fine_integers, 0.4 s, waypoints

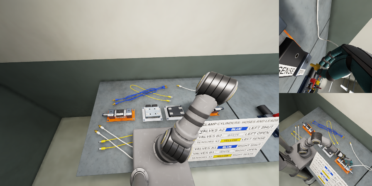R 319 -440 957, -42 -75 -51, 87 -50 2, 8, tips 13 27 104, 20 47 105, 6 48 105. Base. Camera 12 154 1543, 59 -3 -81, -6 -100 0
31854,-43979,95658,20484,11678,-11474,785,1320,2739,10404,1962,4719,10536,574,4848,10500,0,0,0

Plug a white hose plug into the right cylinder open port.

31883,-43969,94357,20651,11680,-11170,0,1577,4339,9859,1778,3776,10160,510,4118,10132,25,-2,0
